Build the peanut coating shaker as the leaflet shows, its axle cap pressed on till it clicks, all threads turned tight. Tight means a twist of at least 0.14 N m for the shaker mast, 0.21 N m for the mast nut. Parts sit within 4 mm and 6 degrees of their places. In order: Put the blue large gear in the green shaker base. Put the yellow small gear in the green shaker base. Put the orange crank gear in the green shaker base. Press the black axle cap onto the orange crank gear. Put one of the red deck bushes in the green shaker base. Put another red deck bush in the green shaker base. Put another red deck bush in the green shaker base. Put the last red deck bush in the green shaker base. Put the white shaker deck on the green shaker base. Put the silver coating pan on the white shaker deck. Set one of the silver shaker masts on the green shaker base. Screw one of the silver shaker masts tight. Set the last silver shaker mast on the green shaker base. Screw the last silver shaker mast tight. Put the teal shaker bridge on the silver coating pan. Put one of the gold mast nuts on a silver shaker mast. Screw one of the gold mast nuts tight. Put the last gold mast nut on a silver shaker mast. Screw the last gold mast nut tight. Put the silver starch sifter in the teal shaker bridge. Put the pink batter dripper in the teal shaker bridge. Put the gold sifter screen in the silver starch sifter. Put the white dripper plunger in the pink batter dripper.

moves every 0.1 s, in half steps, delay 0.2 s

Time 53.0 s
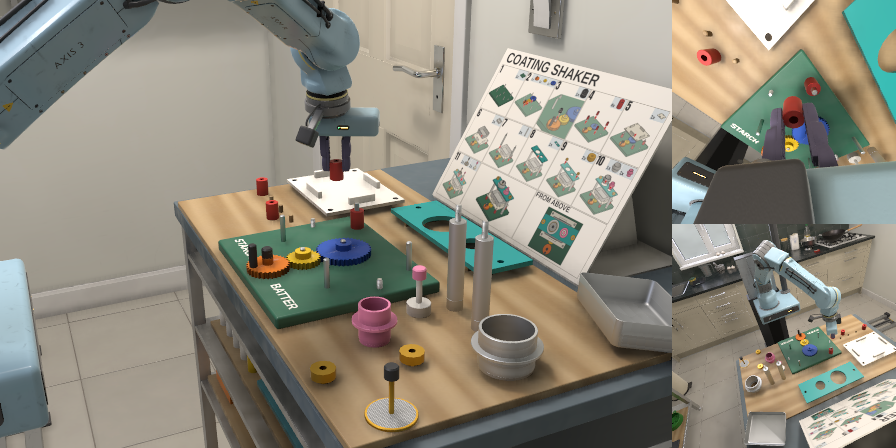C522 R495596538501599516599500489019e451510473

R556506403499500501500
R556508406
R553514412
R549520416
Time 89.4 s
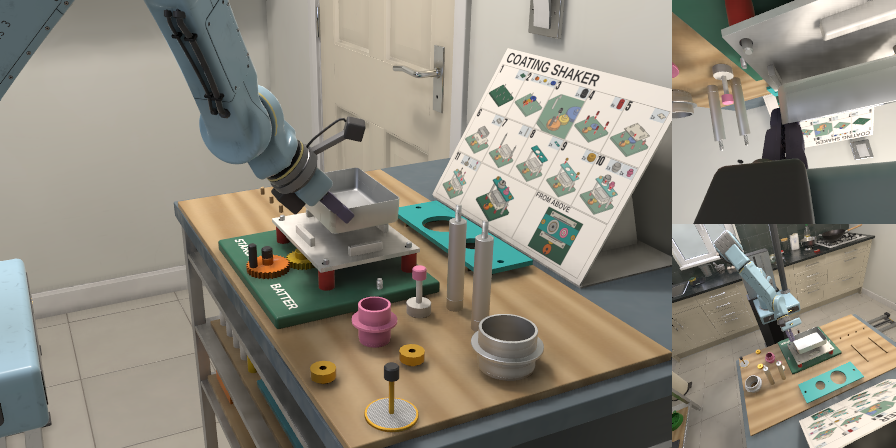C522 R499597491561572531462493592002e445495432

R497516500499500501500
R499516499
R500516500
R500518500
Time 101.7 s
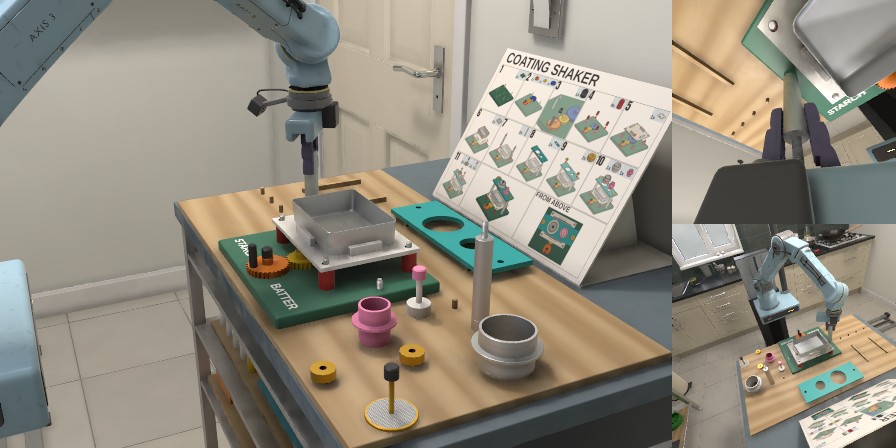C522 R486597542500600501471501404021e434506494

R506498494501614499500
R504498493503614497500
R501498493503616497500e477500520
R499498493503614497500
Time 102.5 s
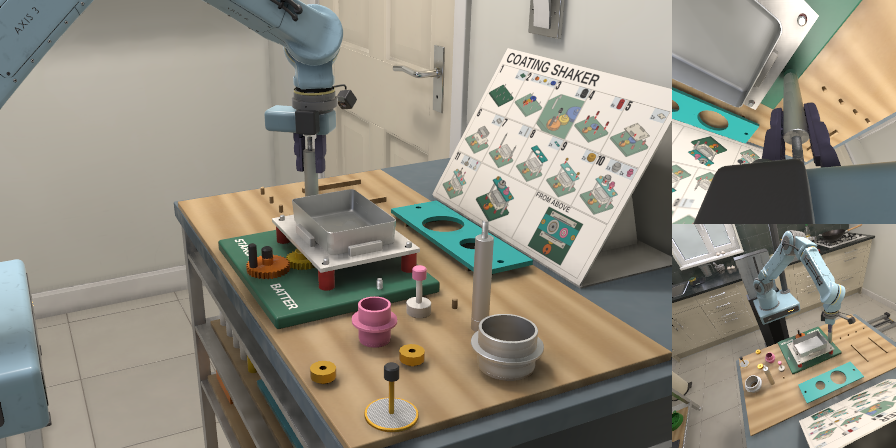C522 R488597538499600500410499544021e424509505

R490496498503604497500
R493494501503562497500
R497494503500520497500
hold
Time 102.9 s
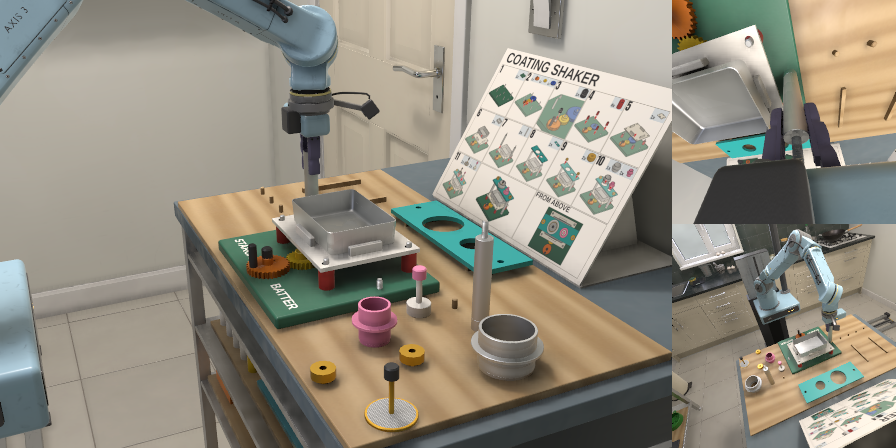C522 R487597536499600501473499596021e418511511

hold
R499496504501498499511
hold
hold
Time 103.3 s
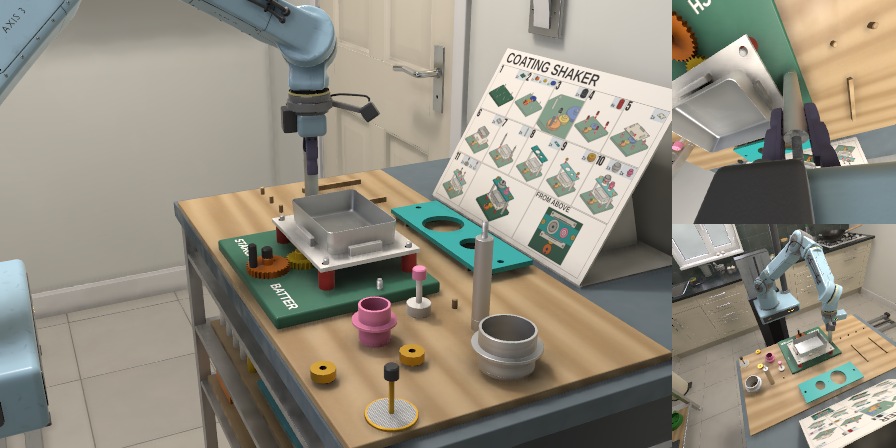C522 R486597536499600501482499598021e417512512

R499498504
R500498503501488499500
R506496503500446497500
R510494502499404499500
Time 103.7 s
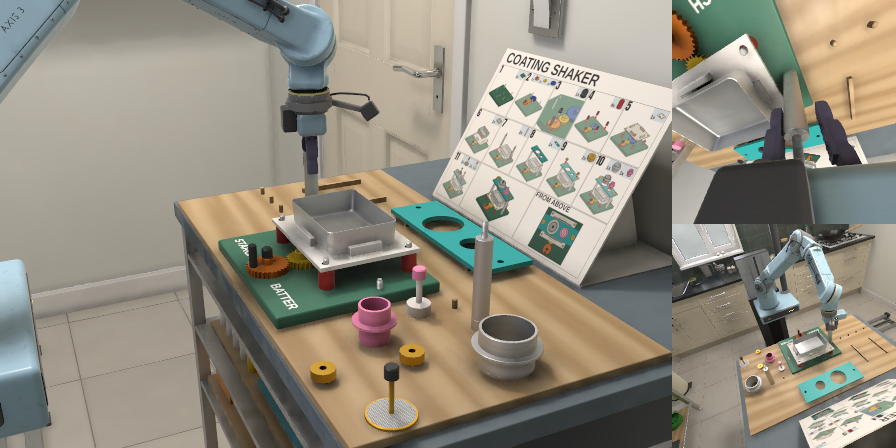C522 R486597536500600501482499598032e417511512

R511496506500384500500
R511498509500382500500
R507500510497384500500
R506502511497384500500
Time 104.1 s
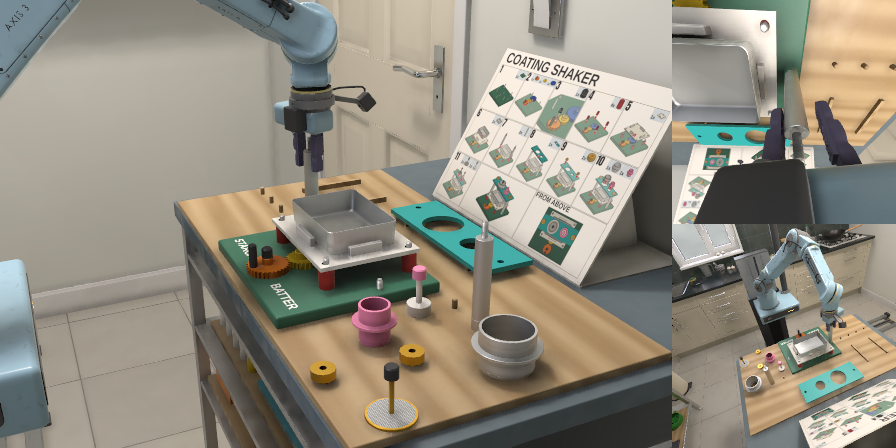C522 R488596537501600501431499572032e421509507

R503500514499384501500
R498500513500386500500
R496500513499386499500
R494502511497386500500
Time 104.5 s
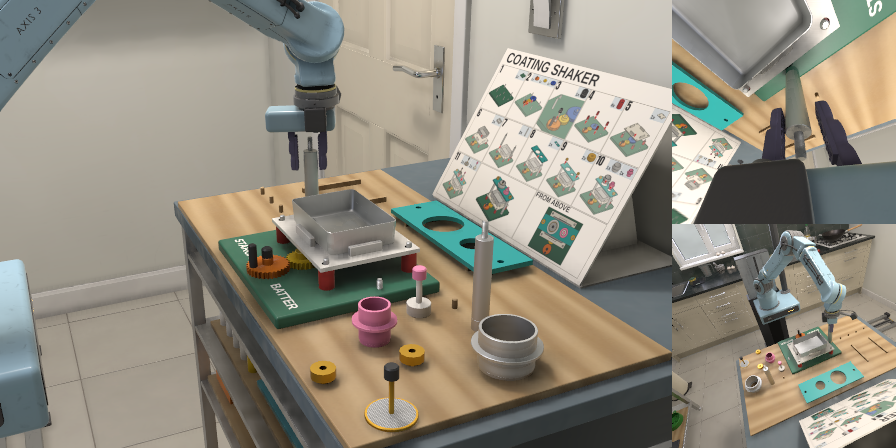C522 R489596539500600501400500493032e428508501

R491502511497384500500
R489502506500384500500
R484500504500384500500e523492469
R487500501499386499500e523494469
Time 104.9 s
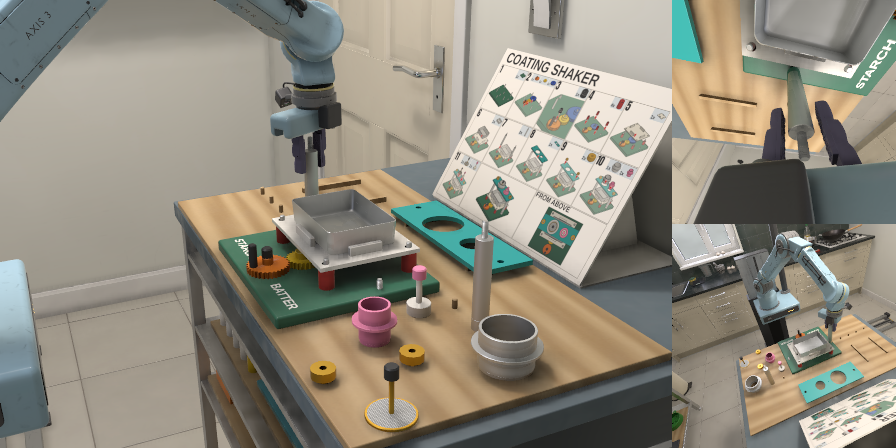C522 R488596542501600501440501420032e432507497

R487500501499384499500
R486500497497386500500
R487502493497386500500
R490502490500386500500
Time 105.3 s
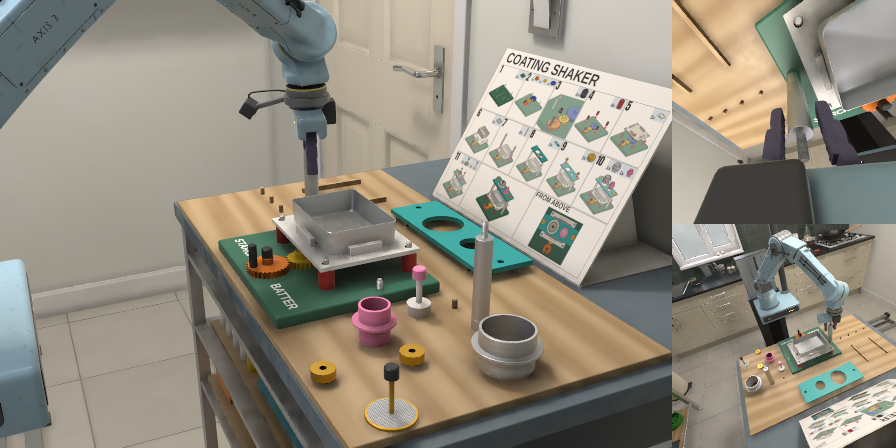C522 R485596543501600502524501403032e437505490

R493500487500386500500
R495500486499384499500
R496502487499388499500
R499502487499390501500
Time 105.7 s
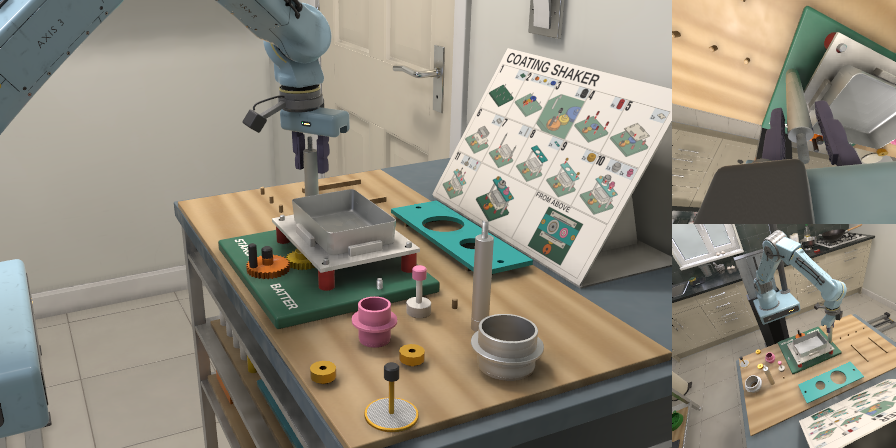C522 R483596541501600501589500454032e441505484

R503500486499392501500
R506500486500390500500
R507500490500392500500
R509502492500394500500
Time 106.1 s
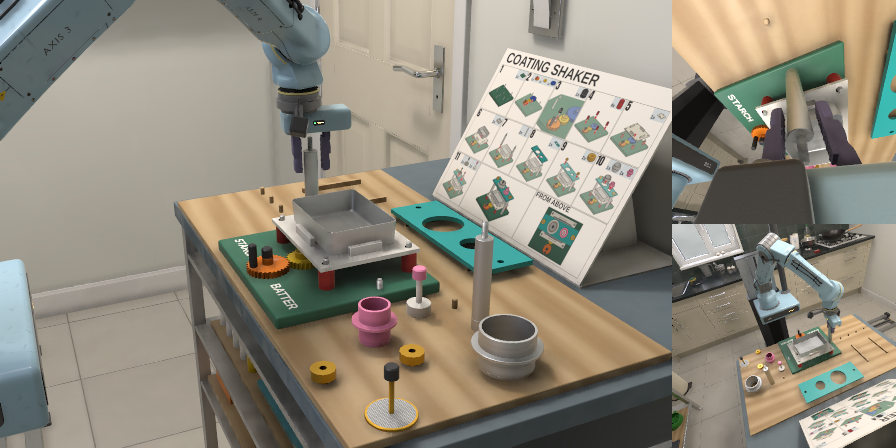C522 R482596538500600501594499535032e445506477

R510502493500396500500
R511500494500396500500
R513500499500398500500e527522479
R511502503500400500500e540536472
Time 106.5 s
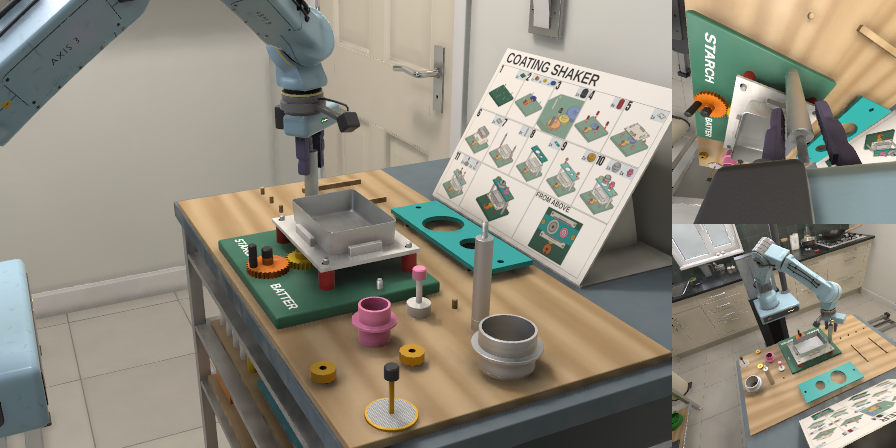C522 R484596536500600501540499592032e450508472

R510502504500410500500e547548465
R506502503500448500500e531534478
R501500501500482500500
hold
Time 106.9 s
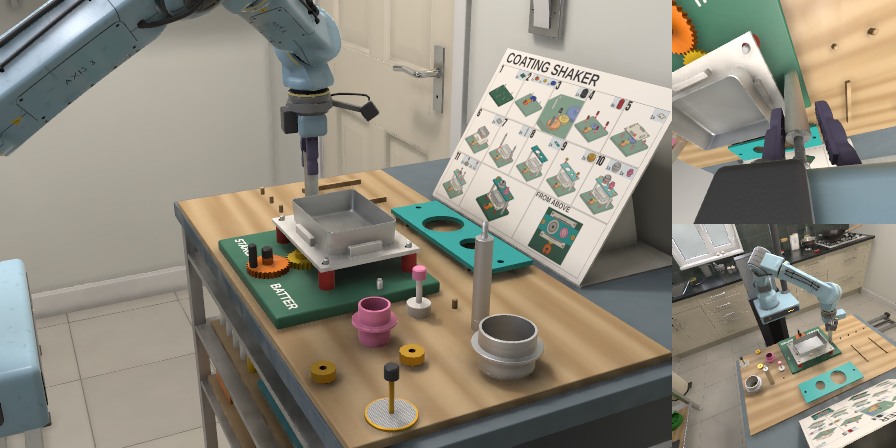C522 R486596536500600502468499595032e458515466

hold
R500502500500500500468
hold
R500500500
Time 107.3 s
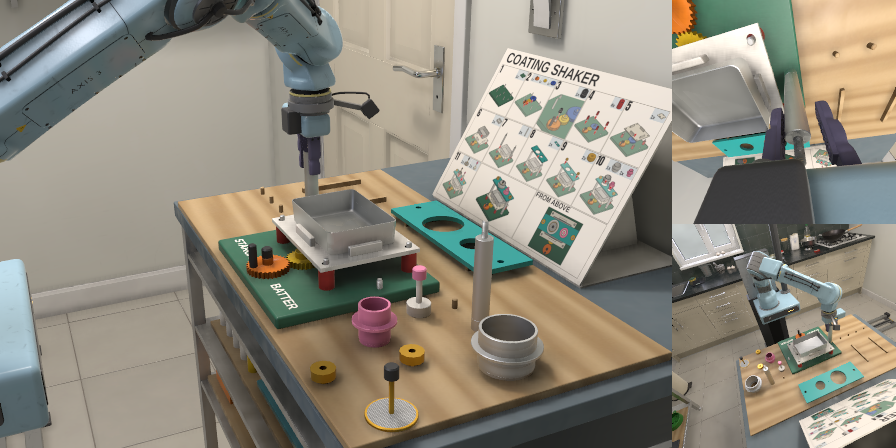C522 R487596537500600502461499592032e459517465

hold
hold
hold
R499500499500512500500
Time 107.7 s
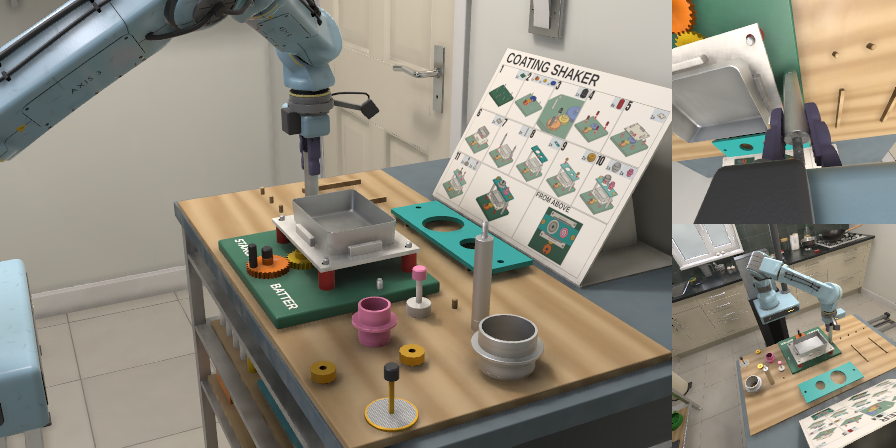C522 R487596537501600502460499592021e459517465

R496500499500548500500e471470525
R493498499500586500500e450450543
R492498500500604500500
R491498503500606500500
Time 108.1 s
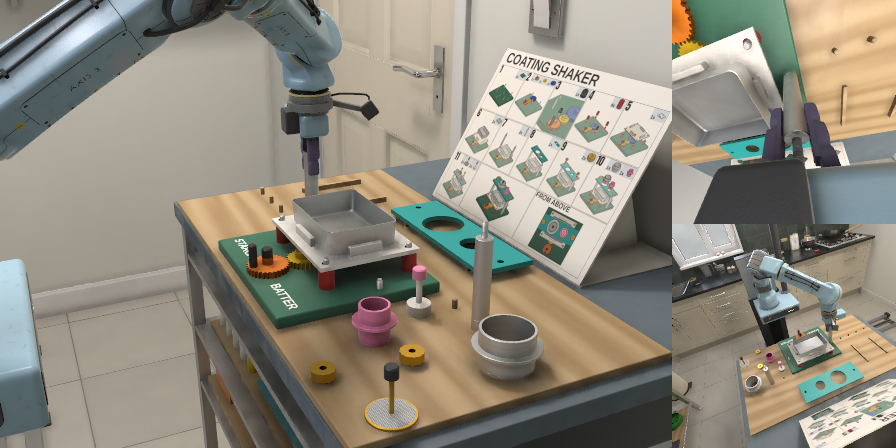C522 R486596537501600502474499597021e457514467

R491498503500606500500
R493498504500604500500
R494496506501606499500
R494496508501610499500
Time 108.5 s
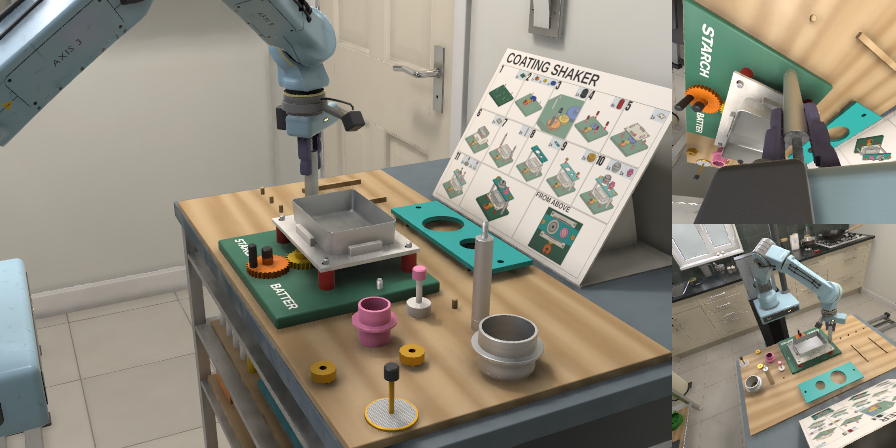C522 R484596537500600501550499586021e450508474

R496496510501610499500
R498496510501608499500
R501496510501610499500
R501496510501614499500
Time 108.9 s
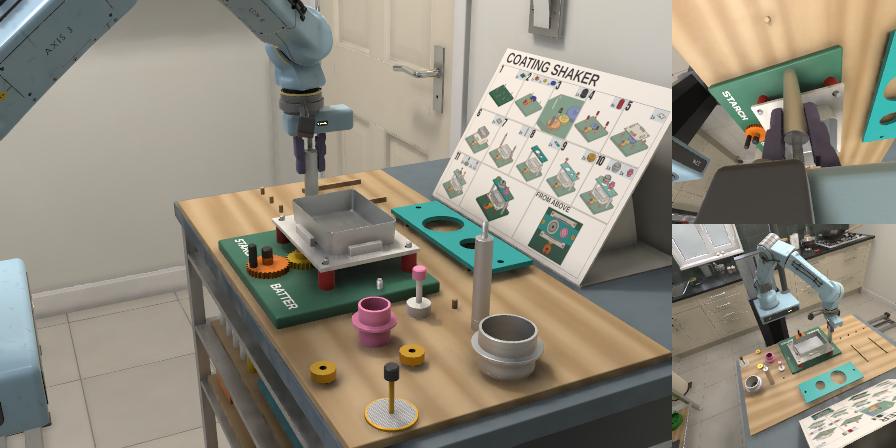C522 R483597539500600501597500523021e444506479

R504494510501612499500
R506494509501616499500
R507494507503614497500
R508494506503614497500
